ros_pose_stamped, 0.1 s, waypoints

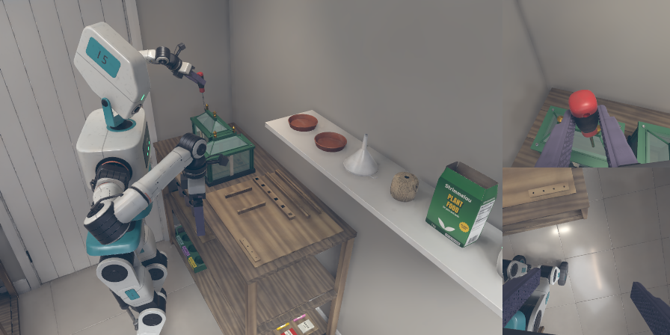R 320 -349 342, 0 0 -100, 0 -100 0, 128. L 368 559 426, 60 43 -67, 65 -75 10, 32. Base. Camera 340 -1297 1159, 12 82 -56, 99 -15 0
right_pose: {position: {x: 0.3203, y: -0.3490, z: 0.3421}, orientation: {x: -1.000, y: 0.000, z: 0.000, w: 0.000}}
right_gripper: {position: 0.1280}
left_pose: {position: {x: 0.3676, y: 0.5590, z: 0.4264}, orientation: {x: -0.849, y: -0.340, z: -0.392, w: 0.096}}
left_gripper: {position: 0.0325}
base: {forward: 0.0000, left: 0.0000, turn_left: 0.000}

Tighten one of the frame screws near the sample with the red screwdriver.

right_pose: {position: {x: 0.3199, y: -0.3493, z: 0.3420}, orientation: {x: -1.000, y: 0.000, z: 0.000, w: 0.000}}
left_pose: {position: {x: 0.3784, y: 0.5295, z: 0.3721}, orientation: {x: -0.850, y: -0.319, z: -0.413, w: 0.069}}
left_gripper: {position: 0.0001}
